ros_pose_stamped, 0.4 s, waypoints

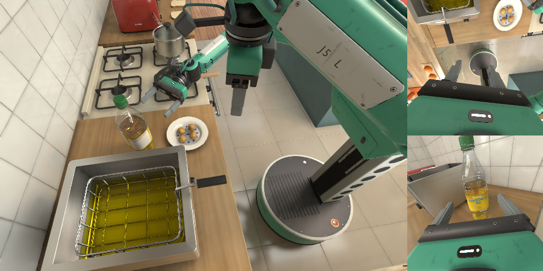R 817 -166 151, 71 69 -13, 69 -72 0, 106. L 604 83 405, -1 0 -100, -31 -95 0, 64. Camera 709 364 689, -7 -57 -82, -99 15 -2
right_pose: {position: {x: 0.8167, y: -0.1663, z: 0.1513}, orientation: {x: -0.698, y: -0.281, z: -0.611, w: 0.246}}
right_gripper: {position: 0.1063}
left_pose: {position: {x: 0.6042, y: 0.0830, z: 0.4049}, orientation: {x: 0.987, y: -0.158, z: -0.005, w: 0.000}}
left_gripper: {position: 0.0636}

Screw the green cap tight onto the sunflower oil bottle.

finished: true
